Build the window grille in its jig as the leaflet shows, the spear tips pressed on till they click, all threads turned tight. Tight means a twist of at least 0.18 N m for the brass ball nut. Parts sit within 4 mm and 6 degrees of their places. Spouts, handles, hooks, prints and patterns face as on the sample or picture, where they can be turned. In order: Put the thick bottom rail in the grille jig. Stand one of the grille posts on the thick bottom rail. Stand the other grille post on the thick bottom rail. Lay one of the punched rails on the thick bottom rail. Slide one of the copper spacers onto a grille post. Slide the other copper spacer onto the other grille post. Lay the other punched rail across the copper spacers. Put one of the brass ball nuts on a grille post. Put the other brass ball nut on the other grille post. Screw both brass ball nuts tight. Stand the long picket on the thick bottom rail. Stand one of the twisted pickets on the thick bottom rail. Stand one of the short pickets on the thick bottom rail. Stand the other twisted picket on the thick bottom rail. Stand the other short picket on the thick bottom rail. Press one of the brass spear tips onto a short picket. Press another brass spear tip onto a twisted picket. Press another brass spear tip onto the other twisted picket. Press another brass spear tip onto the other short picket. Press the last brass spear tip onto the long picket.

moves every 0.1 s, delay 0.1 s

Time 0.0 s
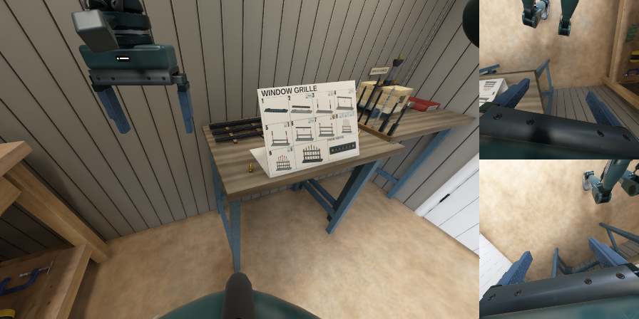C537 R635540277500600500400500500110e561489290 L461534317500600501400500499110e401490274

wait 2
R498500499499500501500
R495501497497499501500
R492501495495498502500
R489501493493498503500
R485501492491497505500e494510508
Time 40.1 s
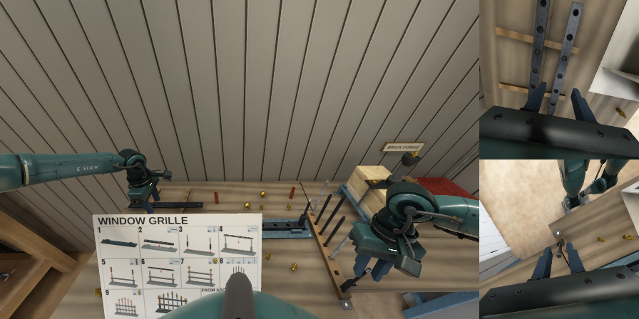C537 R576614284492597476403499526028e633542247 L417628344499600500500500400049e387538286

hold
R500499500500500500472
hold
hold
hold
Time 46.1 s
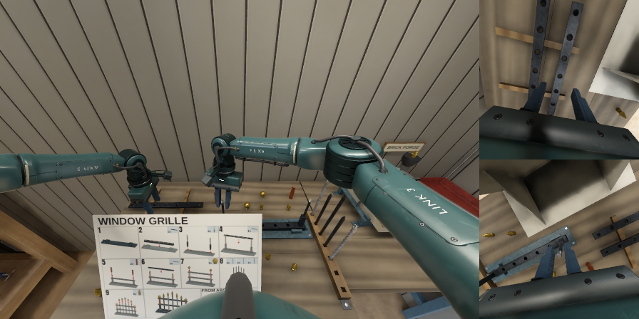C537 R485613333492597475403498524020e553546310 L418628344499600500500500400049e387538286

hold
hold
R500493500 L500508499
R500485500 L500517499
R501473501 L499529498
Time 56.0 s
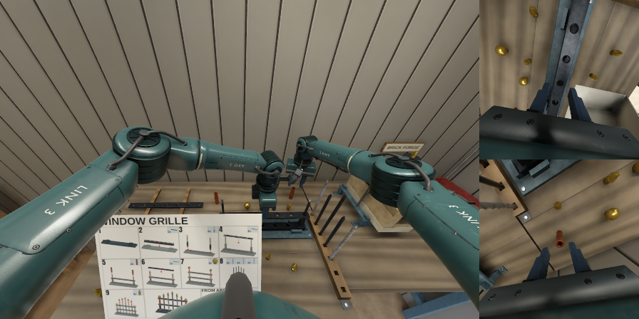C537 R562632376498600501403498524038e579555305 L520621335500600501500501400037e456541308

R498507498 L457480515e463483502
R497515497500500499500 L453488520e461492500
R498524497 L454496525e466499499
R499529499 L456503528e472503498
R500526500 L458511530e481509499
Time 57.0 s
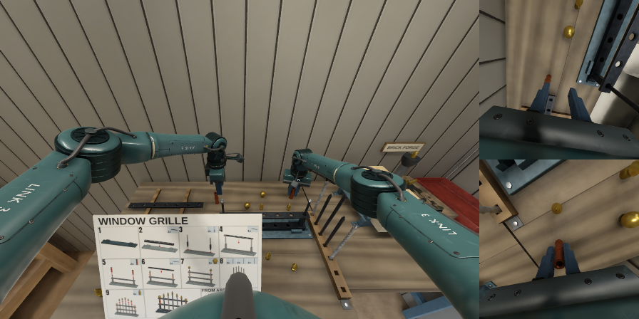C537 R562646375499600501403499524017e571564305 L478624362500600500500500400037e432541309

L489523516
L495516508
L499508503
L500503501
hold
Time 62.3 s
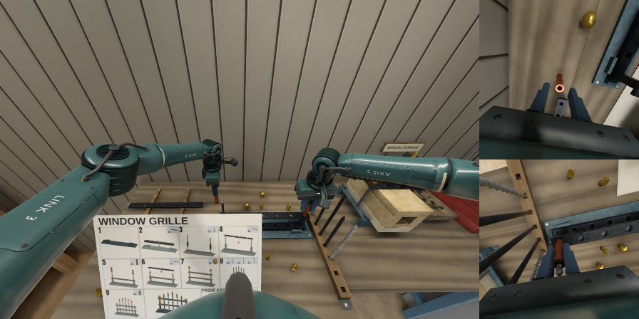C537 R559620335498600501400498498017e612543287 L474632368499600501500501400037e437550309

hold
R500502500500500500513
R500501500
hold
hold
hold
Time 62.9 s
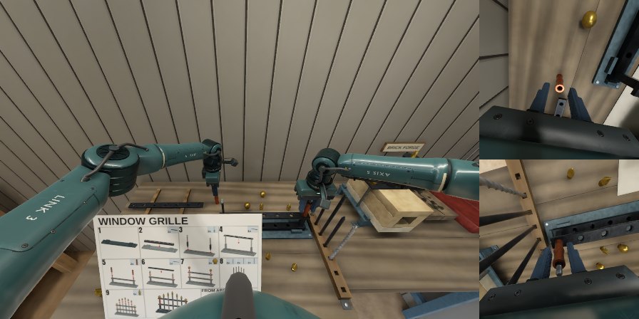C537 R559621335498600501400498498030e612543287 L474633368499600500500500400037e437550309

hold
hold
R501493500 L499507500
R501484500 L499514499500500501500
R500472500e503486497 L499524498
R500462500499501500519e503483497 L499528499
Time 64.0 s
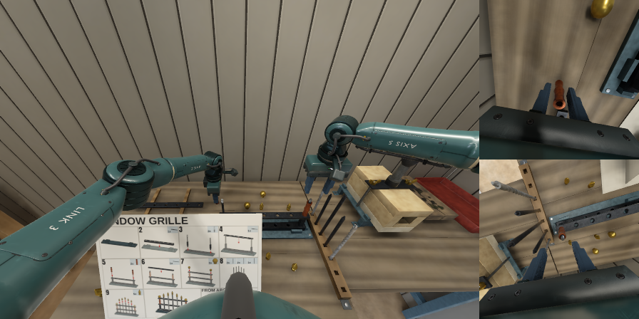C537 R563596338498600499400498506049e615533284 L473645367499600500500500400027e442559307

R533502539498517500500
R528517543500517500500
R522527543502516499500
R514533539504515498500
R508534534504513498500 L500500500
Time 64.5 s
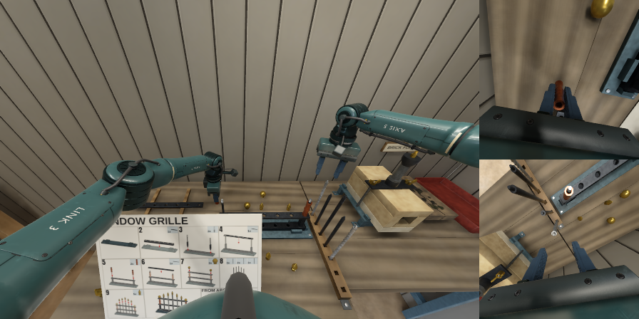C537 R578598357497600497406498535049e609535290 L473646367499600500500500400017e442559307

R504527524503509499500
R501519515502505499500
R499510507
R499504503
hold
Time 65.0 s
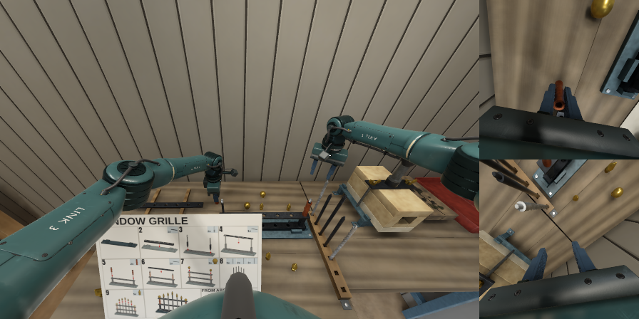C537 R581610368499600501412498548049e600541297 L473646367499600500500500400017e442559307

hold
L500493500
L500485500
L499472501
L499462501
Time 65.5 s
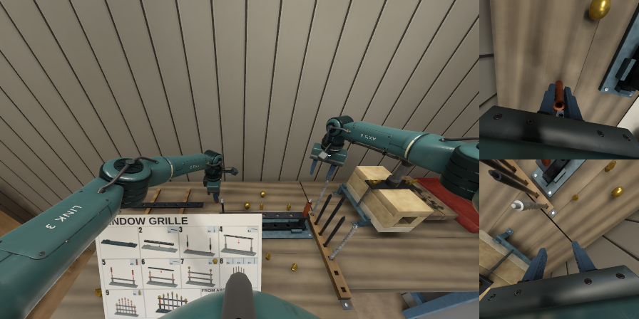C537 R581610369499600501412498548049e600542297 L473643367498600500500500400017e440557308

L499452501
L500448501
L500445502
L499446501
L499446498
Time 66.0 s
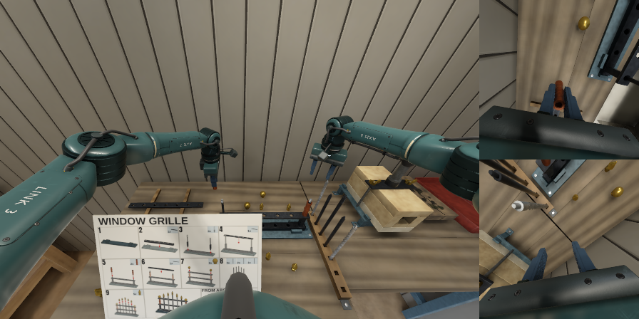C537 R581610369499600501412498548049e600542297 L473619368499600501500501400017e433542309

L501447495
L503448488e490468495
L507452480e489467493
L511461469
L514471460
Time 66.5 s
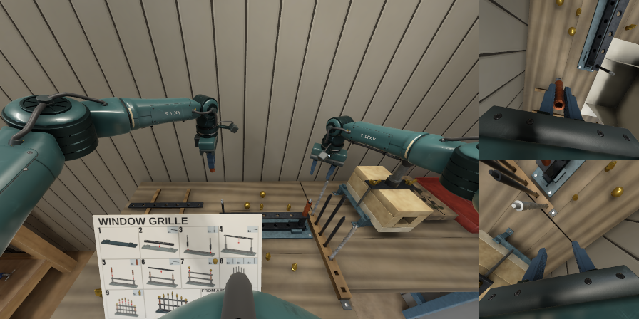C537 R581610369499600501412498548049e600542297 L474591364499600501500501400017e427525306

L516483454
L518493452499499500500
L517505456
L514512463
L509516476
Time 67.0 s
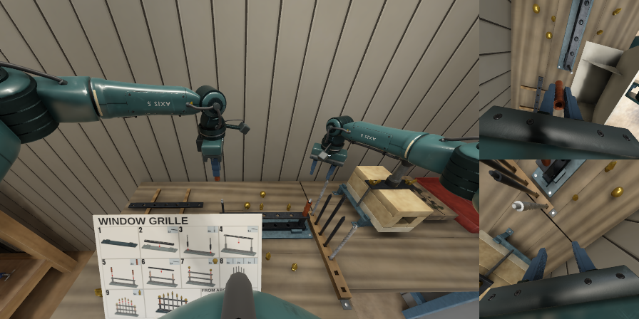C537 R581610369499600501412498548049e600542297 L483584341499600501501501400017e420516302

L505514488
L502509496
hold
hold
hold
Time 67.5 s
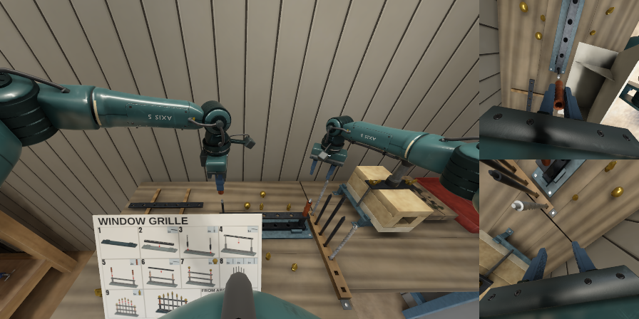C537 R581610369499600501412498548049e600542297 L485589334499600500501500400017e420518302

hold
L500507501500500499500
L500515501500500498500e499504501
L500521500e500507502
L500521500
L500517500
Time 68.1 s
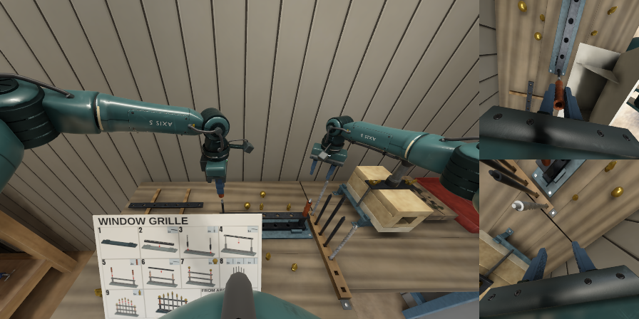C537 R581610369499600501412498548049e600542297 L485594334501600500501500400017e420519303

L500511500
L500509500
L500509500
L500506500
hold
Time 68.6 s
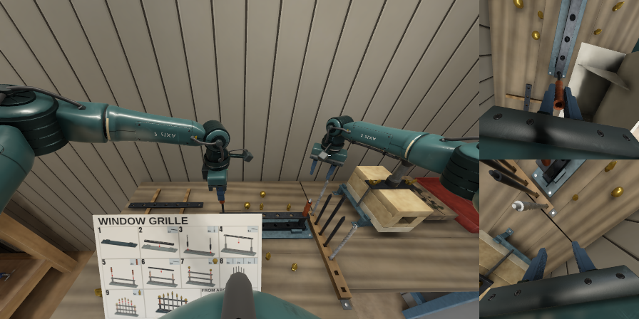C537 R581610369499600501412498548049e600542297 L485601334501600500501500400017e420523304

hold
hold
L500507500
L500516500
L500527500
L500533500
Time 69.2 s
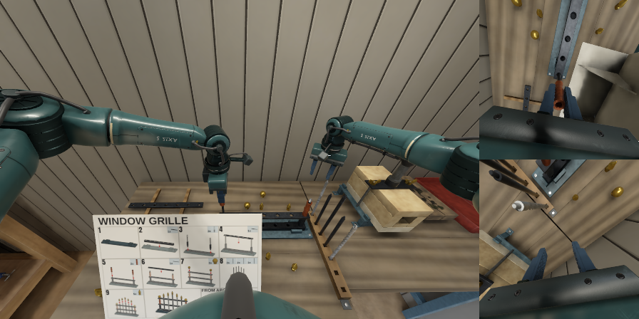C537 R581610369499600501412498548049e600542297 L485605334501600500501500400017e420525305

L500534500501500500500
L500529501
L500521500
L500513500
L500506500
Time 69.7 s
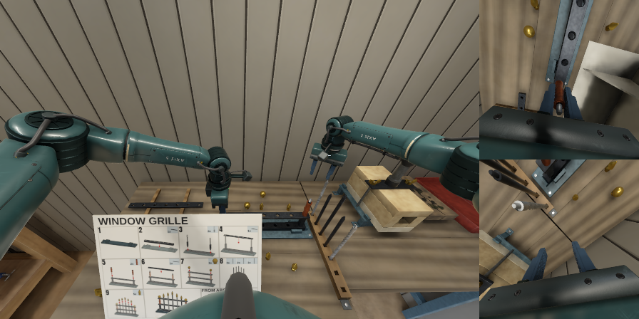C537 R581610369499600501412498548049e600542297 L485621334501600500501500400017e423533307

hold
hold
hold
L499505500500500500513
L499504500
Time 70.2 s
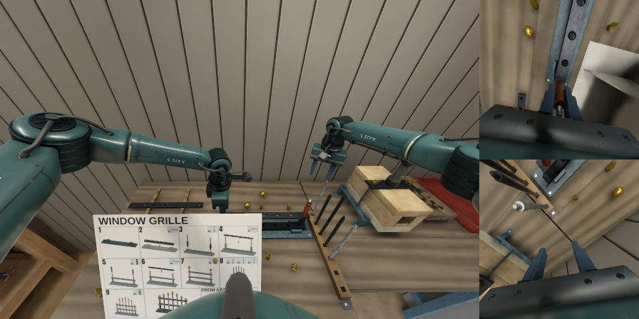C537 R581610369499600501412498548049e600542297 L486621335501600501501501400017e423534307

hold
L500498500500500499500
hold
hold
hold
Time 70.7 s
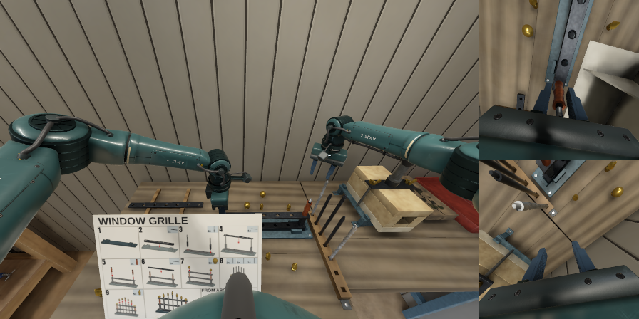C537 R581610369499600501412498548049e600542297 L485621334501600500501500400030e423534307

hold
L500493500
L500484500
L500471500e497481497
L499462500500500500519
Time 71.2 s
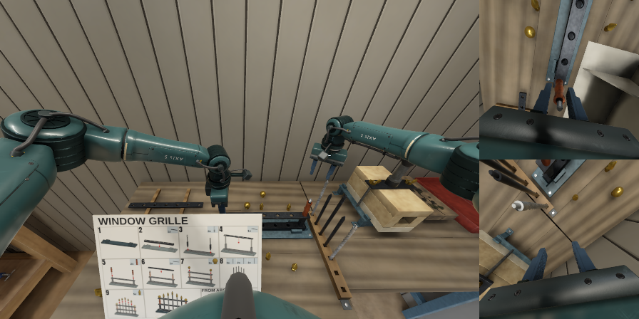C537 R581610369499600501412498548049e600542297 L485617334501600501501501400030e422532306

L495460502
L487465504
R500500500 L473473509499500500500
L459480514
L450488518
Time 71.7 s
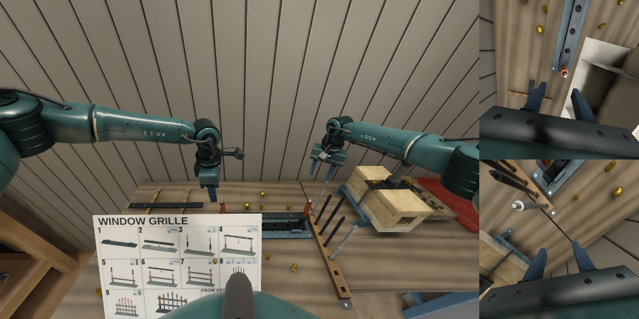C537 R581610369499600501412498548049e600542297 L477599337501600500501500400049e415523302

L447493519
L446500520e474502486
L446505520500500501500
L448510520
L449515520
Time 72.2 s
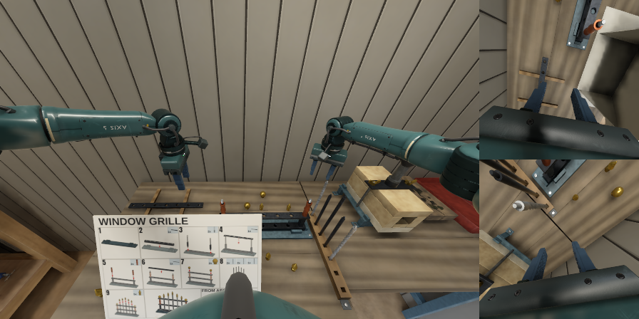C537 R581610369499600501412498548049e600542297 L449598347501600500501500400049e400524295

L451521521500500501500
L453527521
L458533520500501501500
L463538518
L473541514
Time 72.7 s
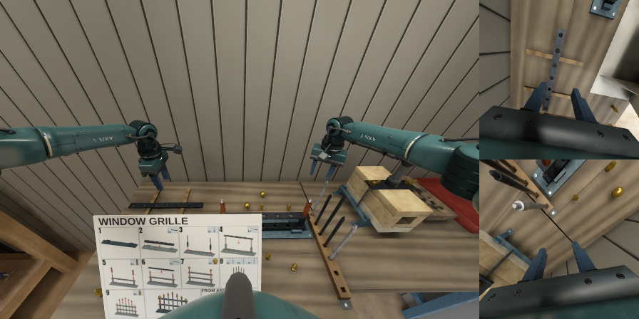C537 R581610369499600501412498548049e600542297 L425612358500600499500499400049e395533293

L481540511
L490532507
L496522504
L499511501
hold
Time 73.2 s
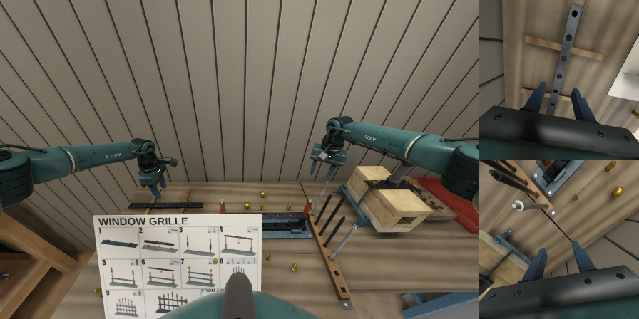C537 R581610369499600501412498548049e600542297 L417628362499600499500499400049e398544295

hold
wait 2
L500507500
L499516499e505505504
L499528499
L499535499501500501500
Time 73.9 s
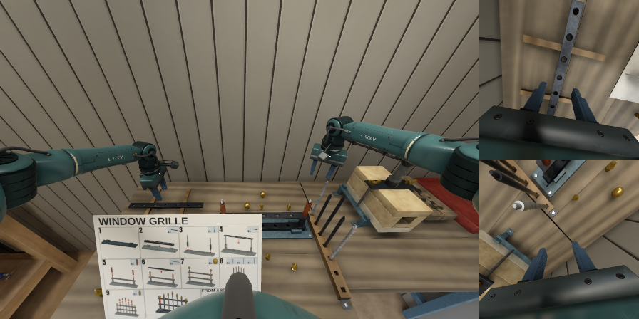C537 R581610369499600501412498548049e600542297 L417632361499600499500499400049e399545296

L500539499
L500537500
L500528500
L500519500
L500509500
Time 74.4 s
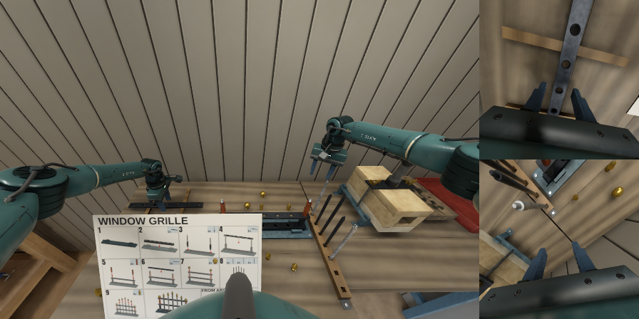C537 R581610369499600501412498548049e600542297 L417649361498600500499500400049e405556298

hold
hold
L500500500500500500465
hold
hold
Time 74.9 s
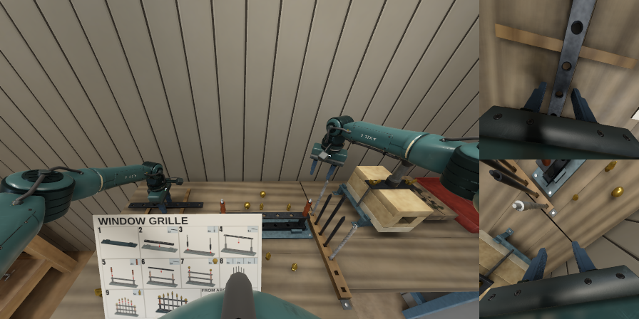C537 R581610369499600501412498548049e600542297 L417652361498600500499500400046e406557298

hold
hold
hold
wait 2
L500492500
L500483500
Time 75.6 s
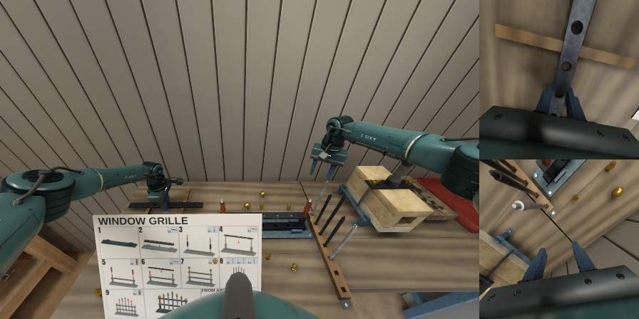C537 R581610369499600501412498548049e600542297 L417652361498600500499500400025e406557298

L503467500
L508454498
L516447495
L524448492
L532452490
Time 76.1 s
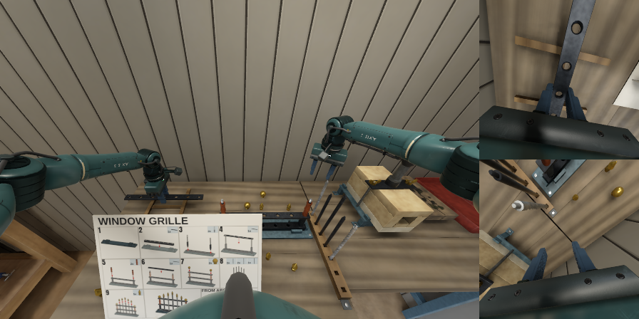C537 R581610369499600501412499548049e600542297 L420635360498600500500500400025e400546296

L537455488e500472500
L542459487e506473503
L545462487
L547466486
L549469486
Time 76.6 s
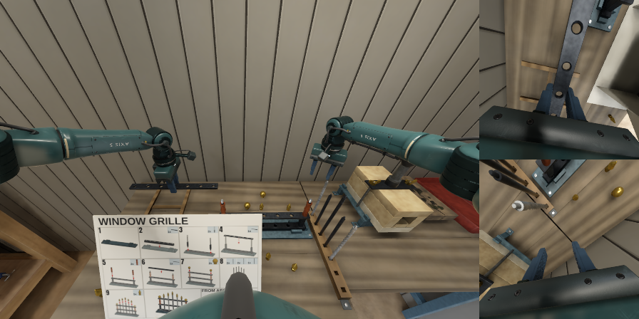C537 R581610369499600501412499548049e600542297 L440613354498600500500500400025e400532296

L551474485
L552477484
L554480484
L554483484e532487511
L555486484e535489511
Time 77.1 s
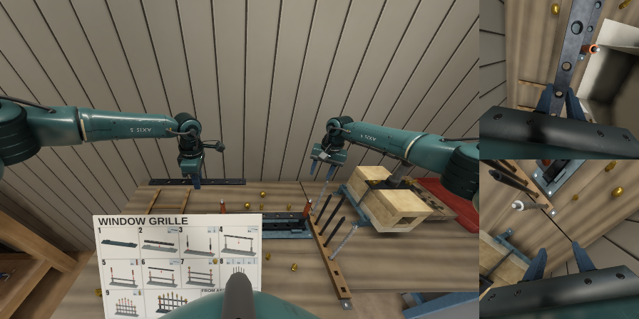C537 R581610369499600501412499548049e600542297 L467600346499600500500500400025e411525301

L555489484e537492510
L556492485e539495509
L556494484
L556498484
L555502484
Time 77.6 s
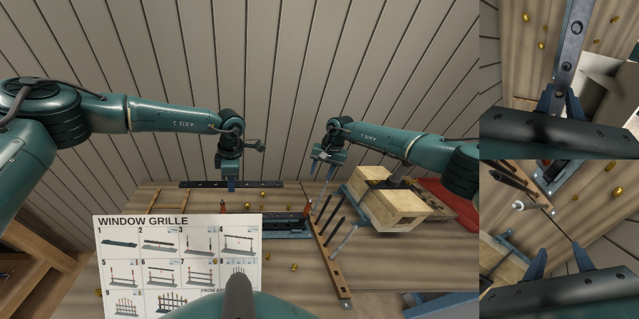C537 R581610369499600501412499548049e600542297 L496595338499600500500500400025e431521306

L551508486
L545512487
L531513491
L517512495
L506507499
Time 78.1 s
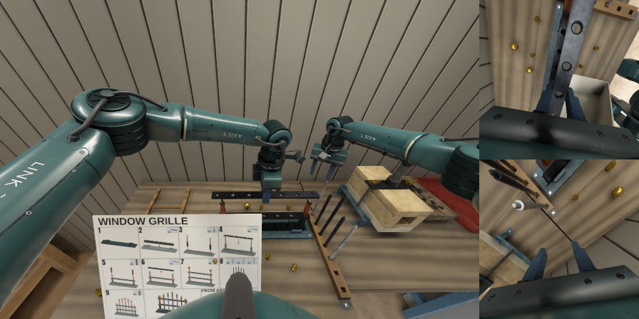C537 R581610369499600501412498548049e600542297 L521600331499600500500500400025e452525307

hold
hold
hold
hold
L499502505
L500506509500499500500
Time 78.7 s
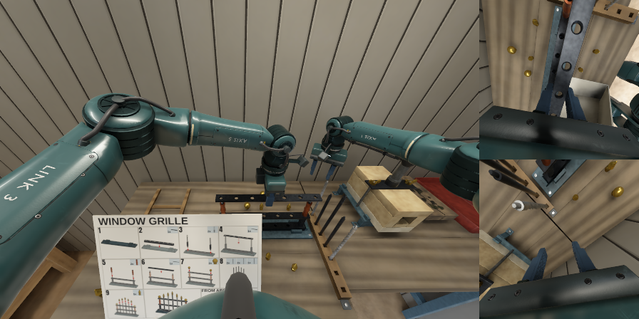C537 R581610369499600501412498548049e600542297 L522602331499600500500500400025e454527307

L500511509
L500512507
L499511504
L500508501
L500508500
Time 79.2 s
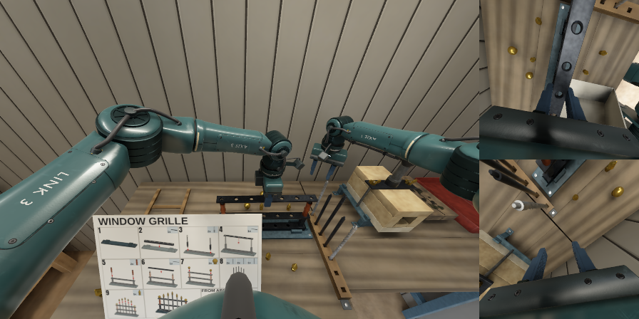C537 R581610369499600501412498548049e600542297 L522608334499600500501500400025e456531308

L500510499
L500510500
L500508500
hold
L500503499
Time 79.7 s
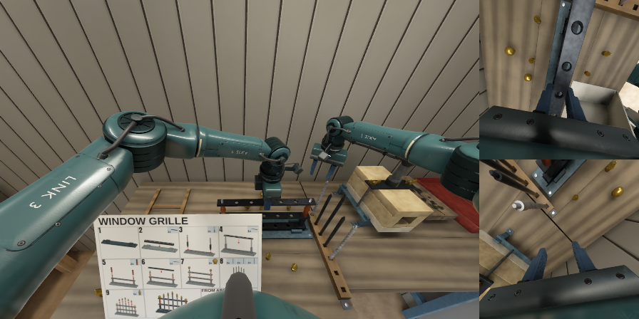C537 R581610369499600501412498548049e600542297 L522612335499600501500501400025e456534308

hold
hold
L500503499500500500512
L500502499
hold
L500500500
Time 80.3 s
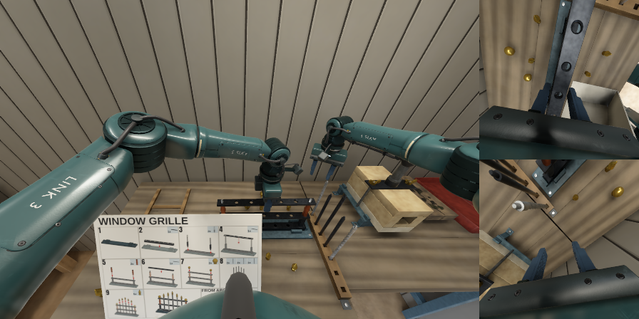C537 R581610369499600501412498548049e600542297 L522613334499600501500501400037e456534308

hold
hold
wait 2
L500493500
L500484500500500500512
L499470499
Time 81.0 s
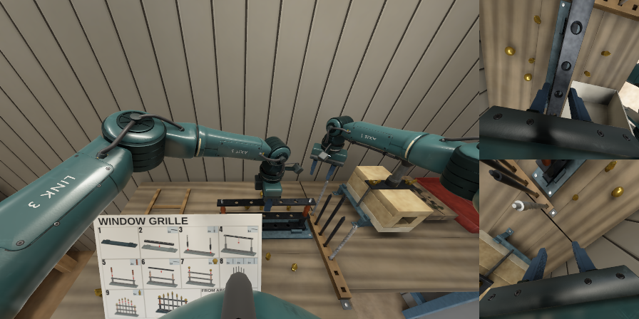C537 R581610369499600501412498548049e600542297 L522611334499600501500501400037e456534308

R499500500 L497459498e494473497
R494500501 L491451494
R486501503501500499500 L485450489
R474502505502500499500 L476453484
R463503507503500498500 L469459479
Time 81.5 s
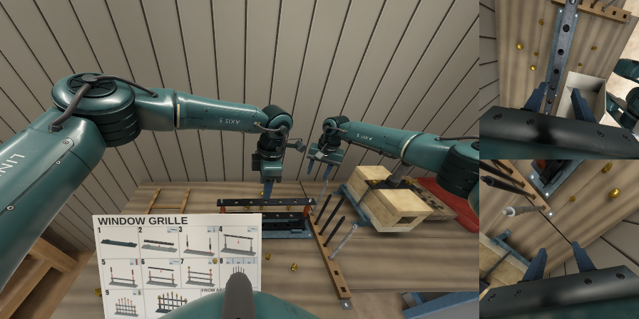C537 R577610370500600502412499548049e599542298 L518588331499600501501501400049e450520306

R454505508504500498500e478497513 L463466475
R450507509506500497500 L459472472
R449509510506500497500 L457478471
R449512510506500497500 L456482469
R451518509506500497500 L454486469e453488480
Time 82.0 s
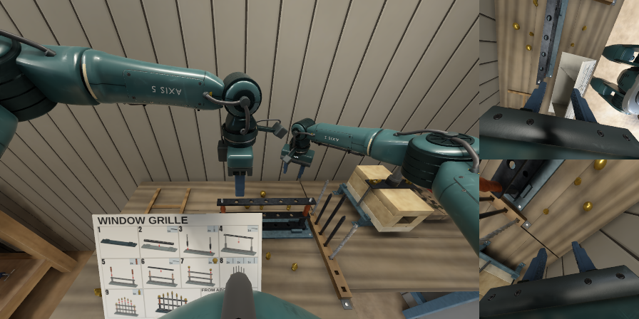C537 R552613374504599510412499548049e587541304 L498572317500600501501501400049e428507301

R454524509506500497500 L453489469e453490477
R460531508506500497500 L454491468
R467538507506500497500 L454492468
R477541505505500498500 L457494470
R485539504504500499500 L461495473
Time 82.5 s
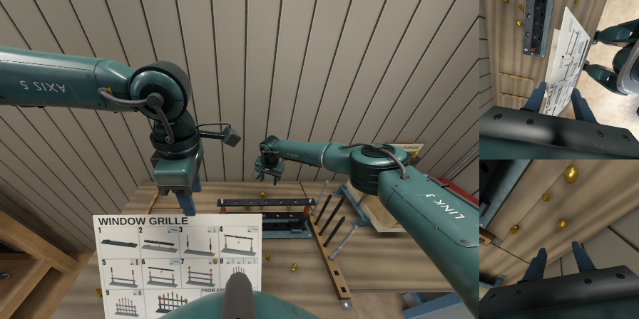C537 R531630378510597520412499548049e567550309 L474567301500600501501501400049e403504288

R494530502503500499500 L471497480
R498520501 L481498487
R501509501 L492500494
R500503500 L498500498
hold
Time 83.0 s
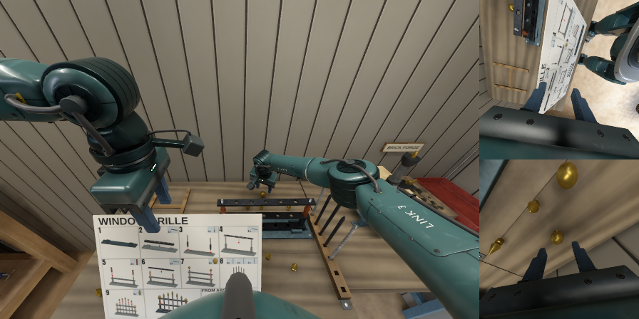C537 R528641379511597523412498548049e559559308 L463565293500600501501501400049e389508278

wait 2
R500505499
R500512498
R499519497
R499522498
R500520499
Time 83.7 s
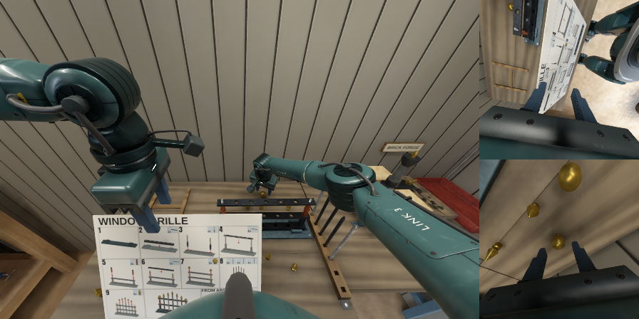C537 R528646378511597523412498548049e557561307 L463565293499600500501500400049e389507278

R499513500
R500506500
hold
hold
R500501500500500500469
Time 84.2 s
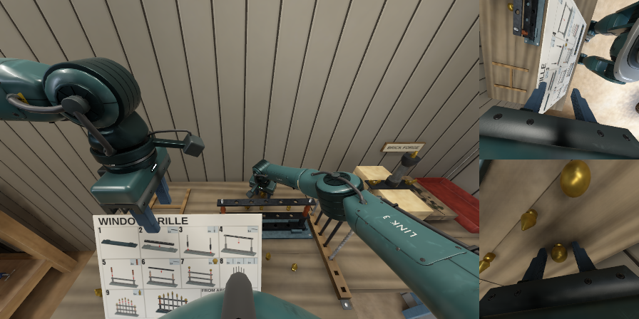C537 R528652378511597523412498548049e554566306 L463565293500600500501500400049e389507278

hold
hold
hold
hold
hold
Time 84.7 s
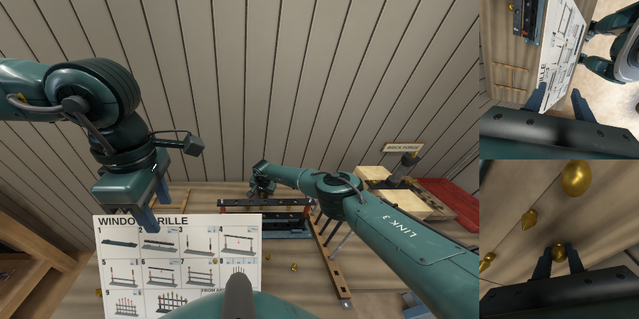C537 R528652378511597523412499548027e554566306 L463565293500600500501500400049e389507278

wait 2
R500494500
R500485500
R501470500500504500500
R500458498499509500500
R499450496499512500500
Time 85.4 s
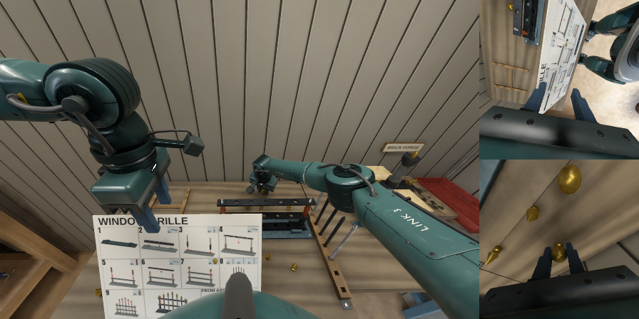C537 R528643377512597523414498551027e558561307 L463565293500600500501500400049e389507278

R497447493500514500500
R495446489500516500500
R493446485500516500500
R490448481499517499500
R487450479499518499500
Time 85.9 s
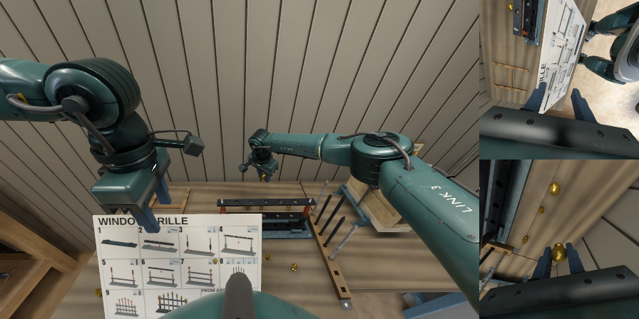C537 R525616372517597519431498572027e565544309 L463565293500600500501500400049e389507278

R482453476500518500500
R478457473500518500500
R473462469499518500500
R469467467499518500500
R464475465500517500500
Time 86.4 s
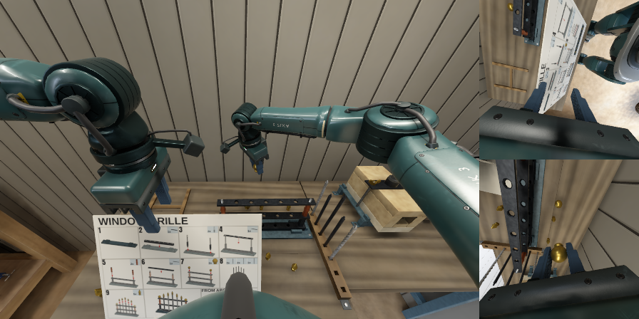C537 R514593358522597511458500591027e563530309 L463565293499600500501500400049e389507278

R461483464500517500500
R459492464500517500500
R458501465500516500500
R461511470499514500500
R467518476499511500500
